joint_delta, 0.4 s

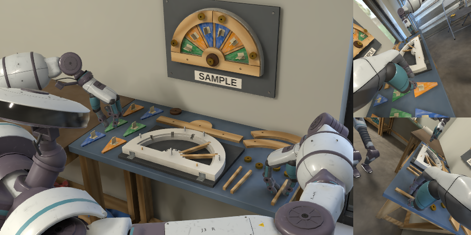R joints 129 40 -92 76 127 -81 -79, 806 -165 861, 0 0 -100, -37 93 0, 13, tips 21 40 153, 33 74 155, 9 74 155. L joints 97 99 -54 119 123 -59 -40, 557 433 936, 6 -8 -100, -57 82 -10, 4, tips 21 -41 153, 24 -76 155, 9 -54 93. Torso joints 267. Camera -110 -924 1755, 51 72 -48, 80 -60 -5

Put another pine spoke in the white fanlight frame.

R498500500499501501498487t500506500i500494500m500494500 L500499500499500500500500t500500500i500500500m500500500
